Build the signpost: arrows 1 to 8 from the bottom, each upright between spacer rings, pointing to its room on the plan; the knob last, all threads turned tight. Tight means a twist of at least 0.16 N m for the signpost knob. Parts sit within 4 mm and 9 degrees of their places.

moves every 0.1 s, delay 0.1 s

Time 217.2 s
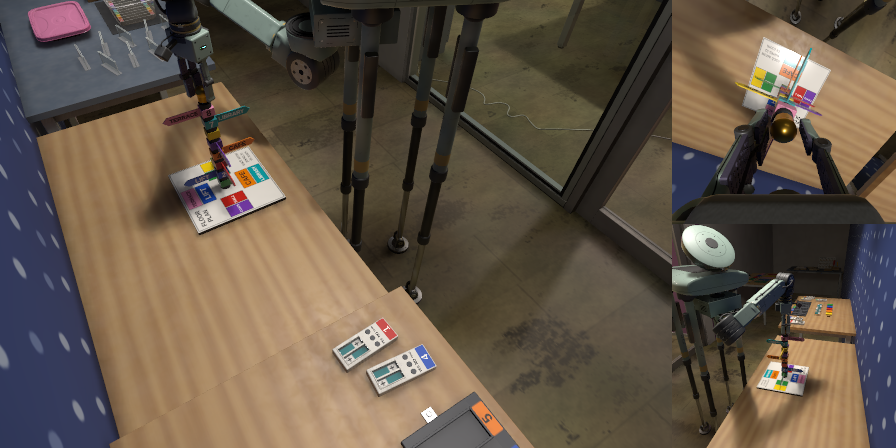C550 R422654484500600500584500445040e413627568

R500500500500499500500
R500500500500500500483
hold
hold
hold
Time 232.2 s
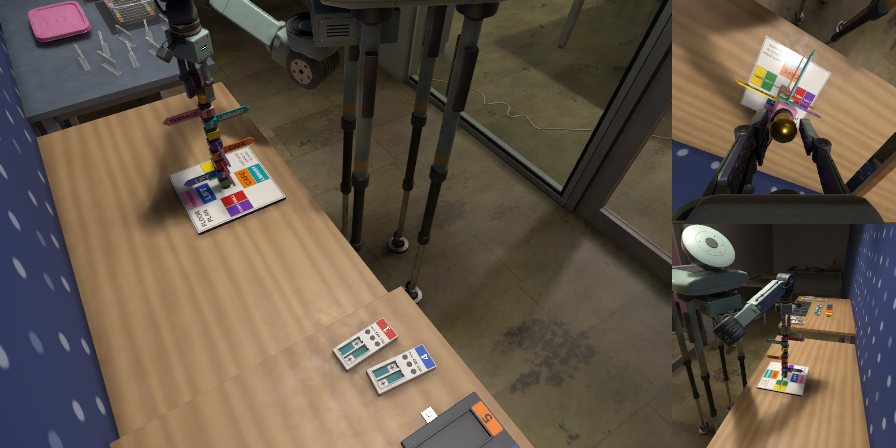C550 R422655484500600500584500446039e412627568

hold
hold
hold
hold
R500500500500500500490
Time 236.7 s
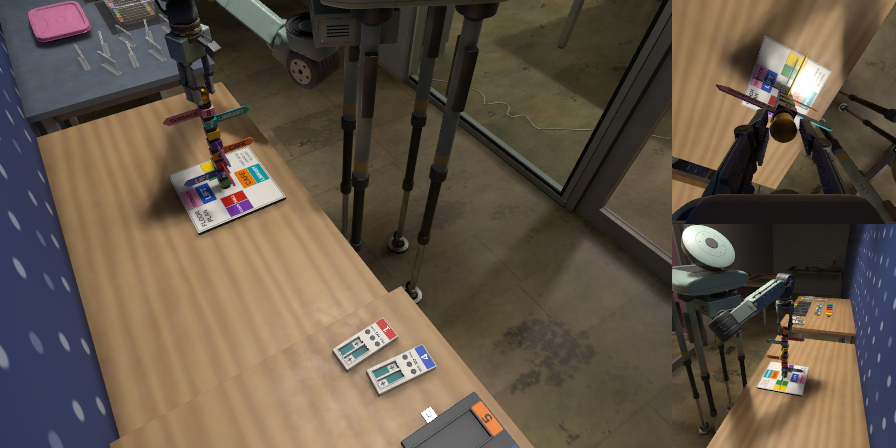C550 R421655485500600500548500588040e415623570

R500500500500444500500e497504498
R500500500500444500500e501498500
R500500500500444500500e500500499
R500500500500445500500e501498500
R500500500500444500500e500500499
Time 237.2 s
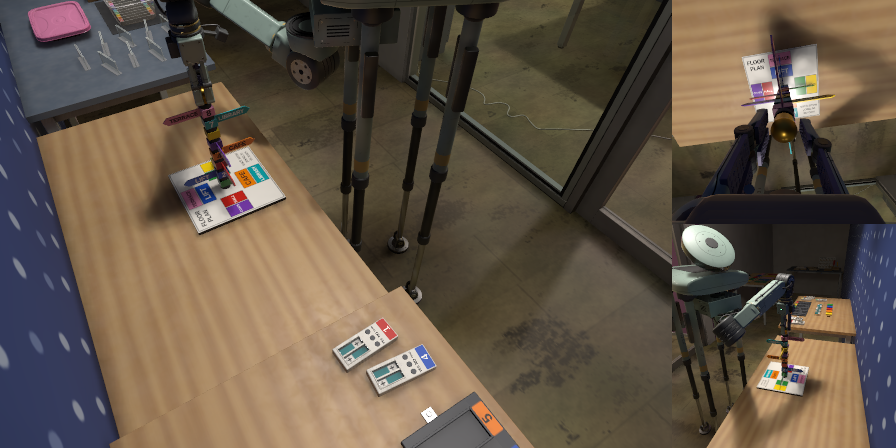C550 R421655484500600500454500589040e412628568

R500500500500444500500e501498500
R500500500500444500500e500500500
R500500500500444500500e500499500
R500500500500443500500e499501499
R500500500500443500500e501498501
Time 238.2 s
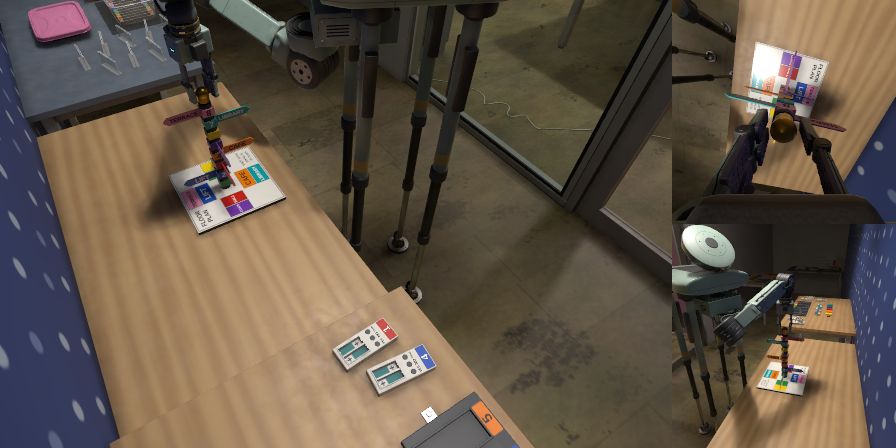C550 R421655484500600500437500422040e412628568

R500500500500445501500e502497501
R500500500500444500500e500500500
R500500500500443500500e498503499
R500500500500444500500e498502499
R500500500500444500500e501498501
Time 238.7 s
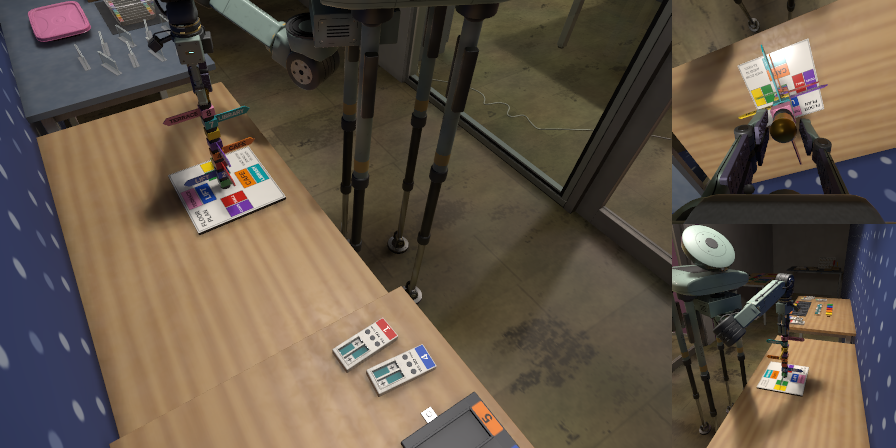C550 R422655484500600500530500405040e412628568

R500500500500443500500e502497501
R500500500500443500500e496506497
R500500500500447500500e492512494
R500500500500465500500
Re498503499
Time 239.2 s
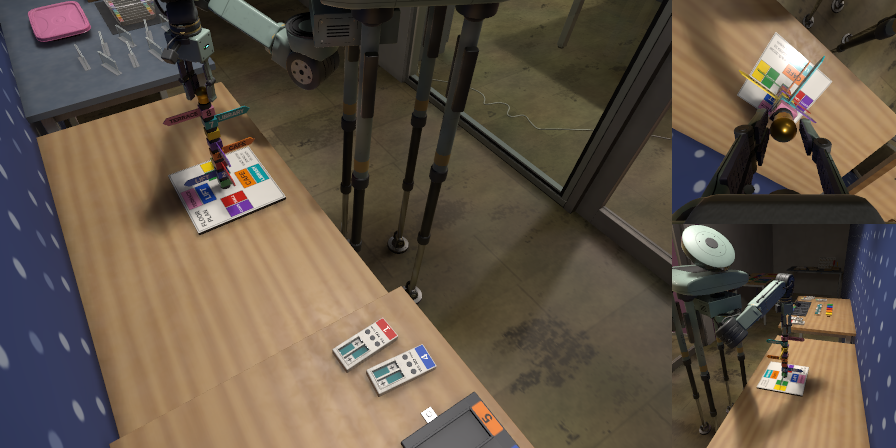C550 R422655484500600500595500469040e411630567

hold
R500500501500500500483
hold
hold
hold
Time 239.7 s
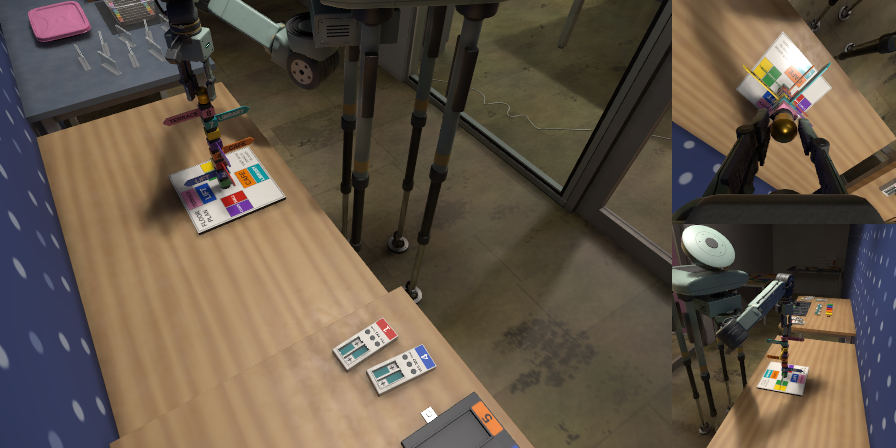C550 R421655485500600500597500474034e410631567

hold
hold
hold
R500500500500501500490
R500500500500504500500
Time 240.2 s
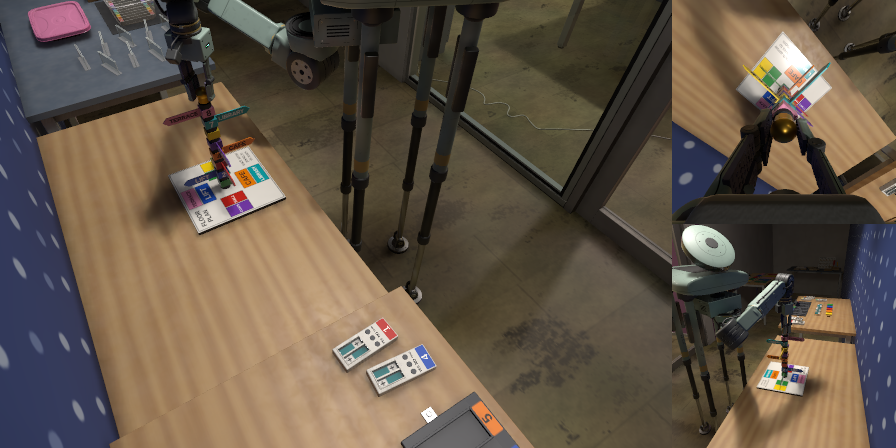C550 R422655485500600500596500474030e410631567

R500500499500522500500e510485507
R500500499500543500500
R500500499500555500500e526465514
R500500500500557500500e522472510
R500500500500557500500e510488504
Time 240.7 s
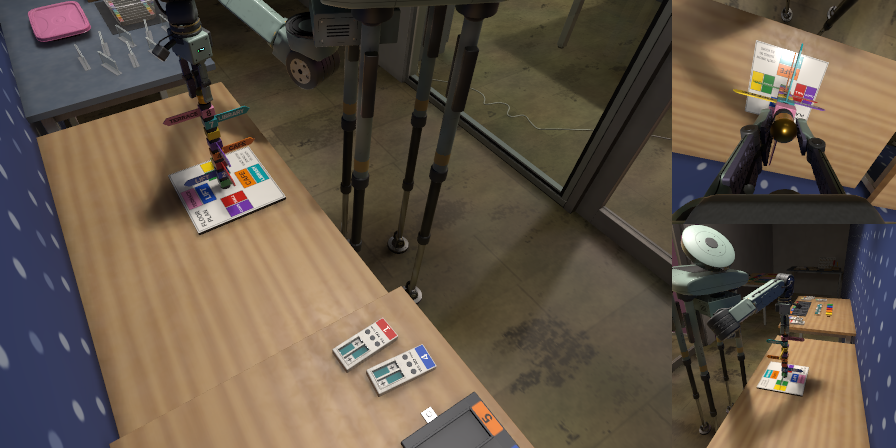C550 R422655484500600500565500424030e417622570

R500500500500557500500e503496501
R500500500500557500500e500500500
R500500500500557500500e498502499
R500500500500558499500e499502499
R500500500500557499500e500500500
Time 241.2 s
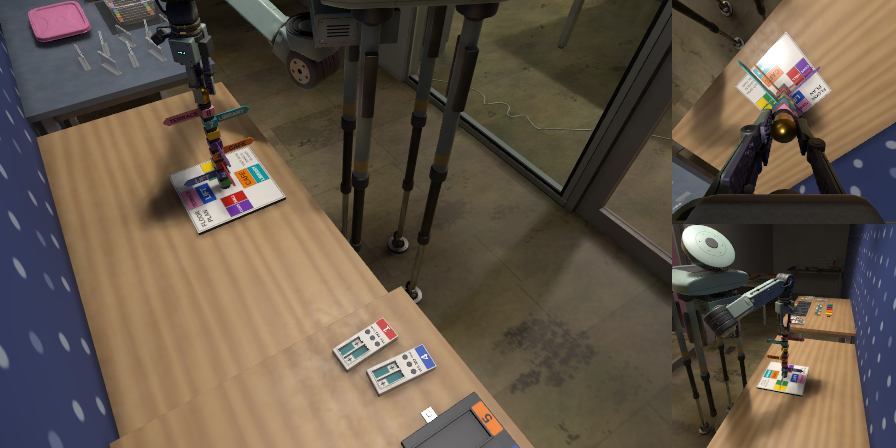C550 R421655484500600500461500408030e419619571

R500500500500557500500e499501499
R500500500500557500500e499501500
R500500500500557500500e499501499
R500500500500557500500e502498501
R500500500500558500500e500500500
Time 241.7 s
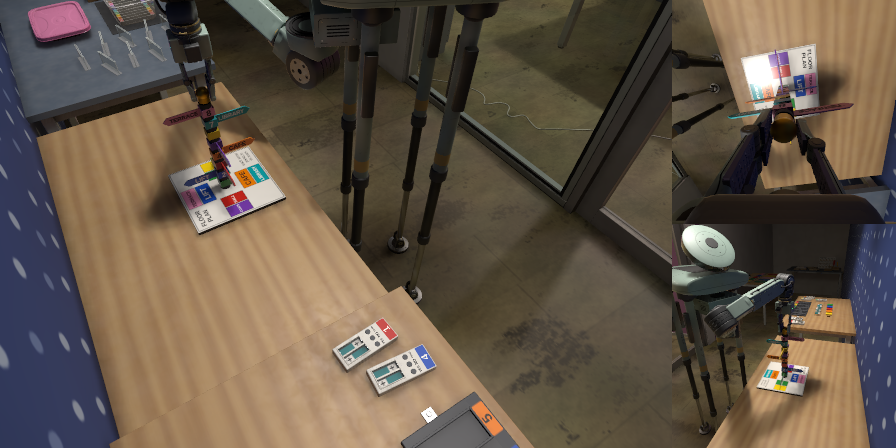C550 R421655484500600500404500473030e419619571

R500500500500558500500e501499501
R500500500500557500500e500500500
R500500500500558500500e499501500
R500500500500558500500e499501500
R501500500500558500500e499501500
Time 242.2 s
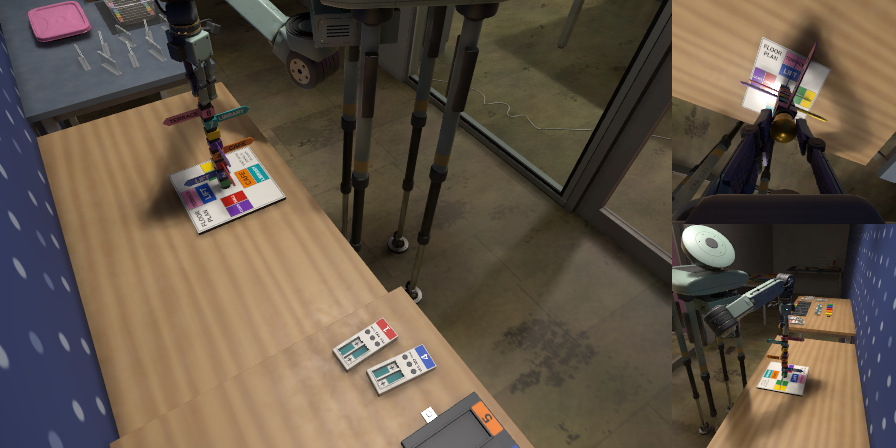C550 R421655484500600500426500567030e419619571

R501500500500558500500e502498501
R501500500500557500500e501499501
R501500500500557500500e501499501
R501500500500558500500e501499501
R500500500500558500500e500500500
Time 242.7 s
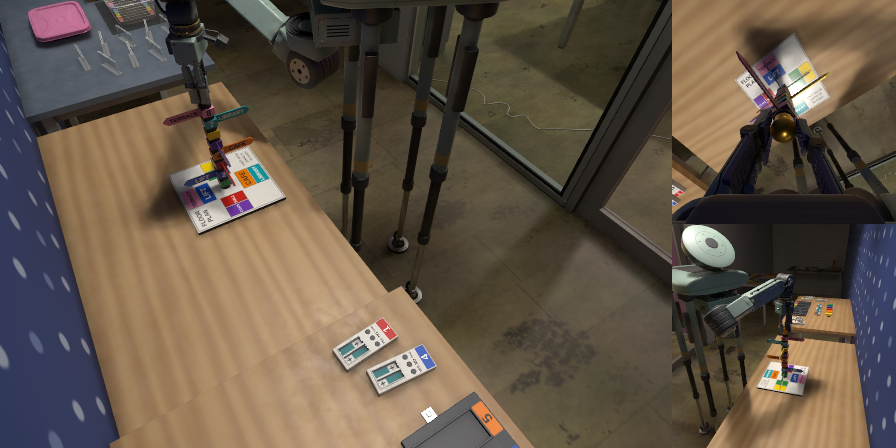C550 R422655485500600500516500599031e419618572

R500500500500556500500e506493503
R500500500500537500500
hold
hold
hold
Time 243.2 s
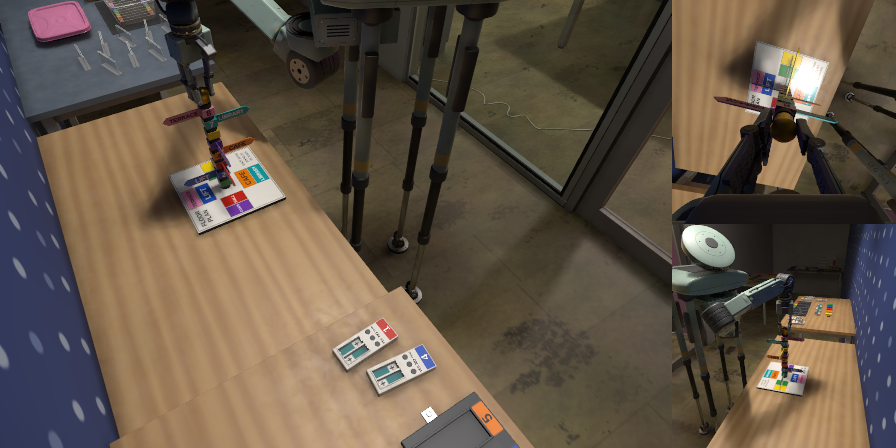C550 R422655484500600500570500572030e421616572

R500500500500502500525
hold
hold
hold
hold
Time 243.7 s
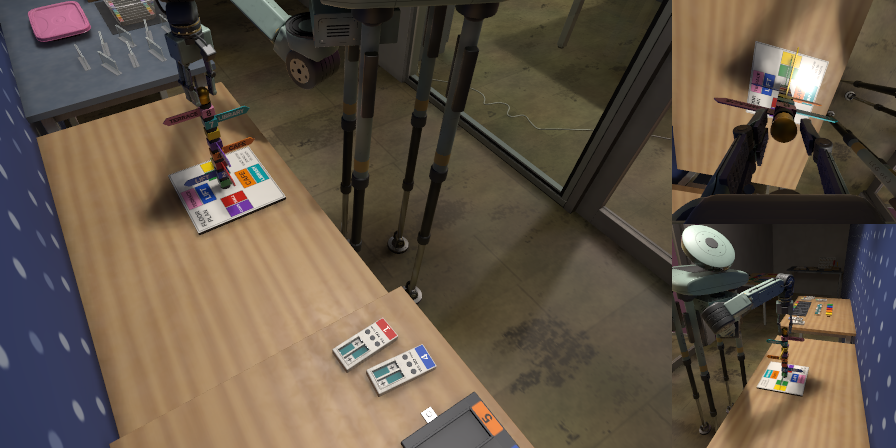C550 R422655484500600500571500570046e422616572

hold
R500498500
R500493500
R501486500e499499497
R501478500e493504493
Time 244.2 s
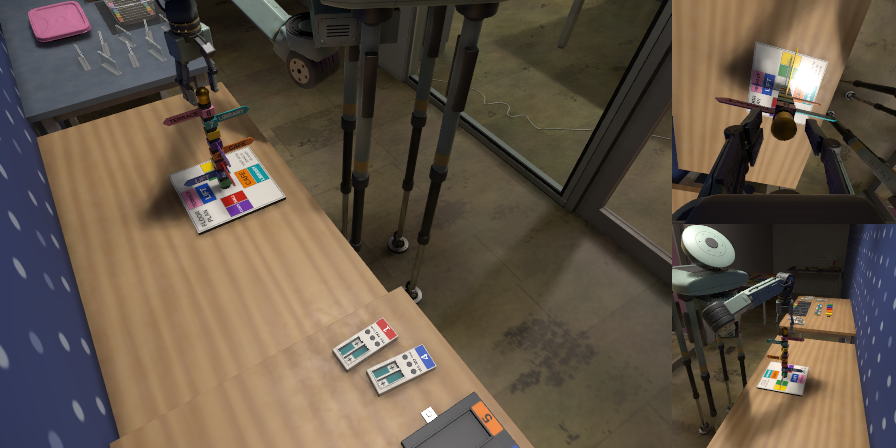C550 R422654485500600500571500570055e422615572

R506477504e493505495
R513482511
R524489519
R534494526
R537498528e520499525
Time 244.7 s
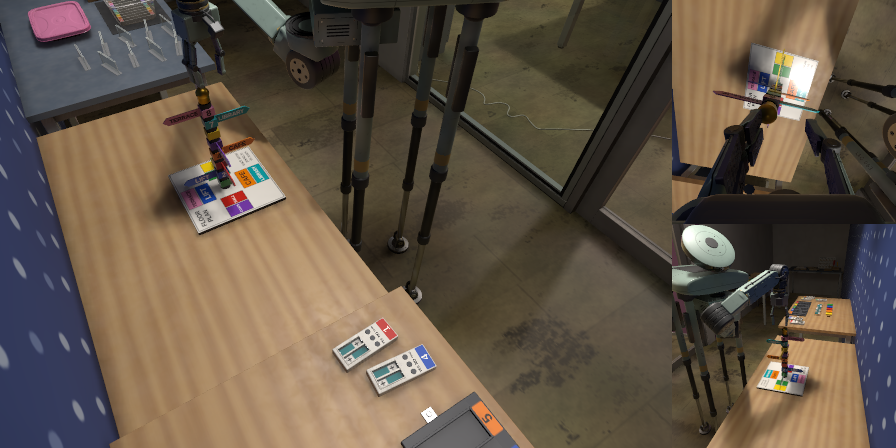C550 R429645490499600500571501570055e422616573

R534499526e521498524
R526500520e516499518
R518500513
R511501508
R506500504
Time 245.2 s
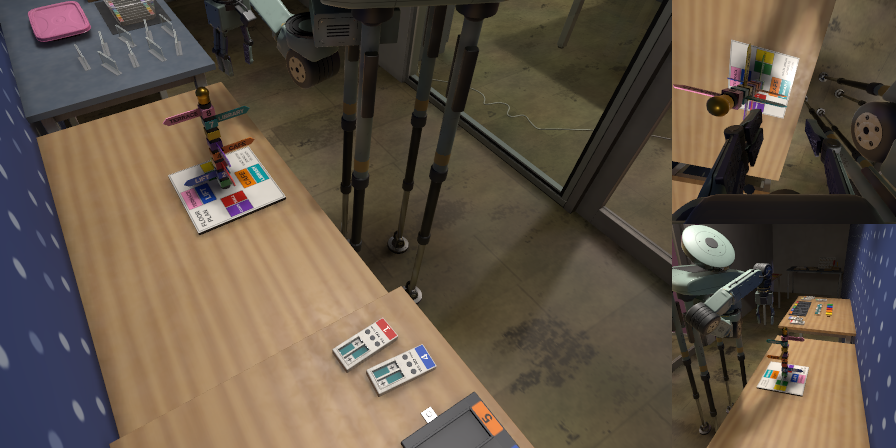C550 R443645500499600500571501570055e430616584

R503500502
hold
hold
hold
hold
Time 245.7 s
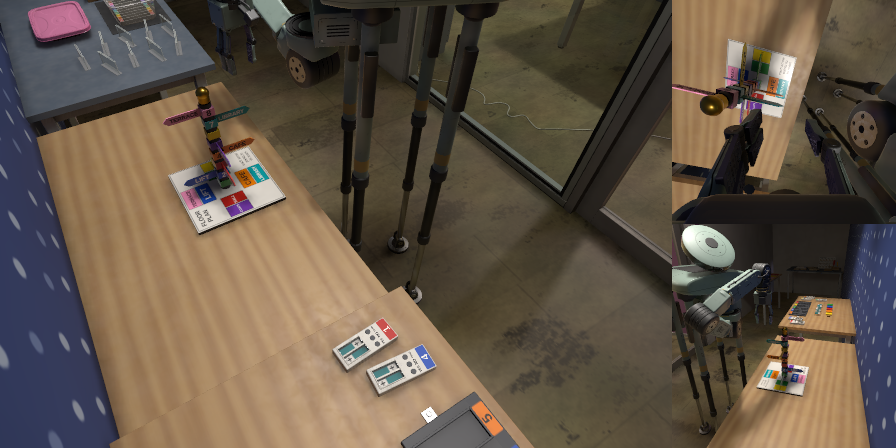C550 R444645501500600500571500570055e431616584

hold
hold
hold
hold
hold
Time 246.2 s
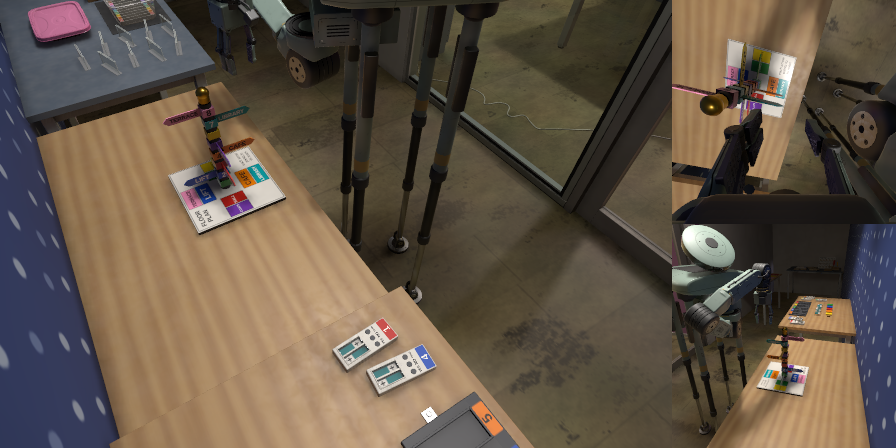C550 R444645501500600500571500570055e431616584

done
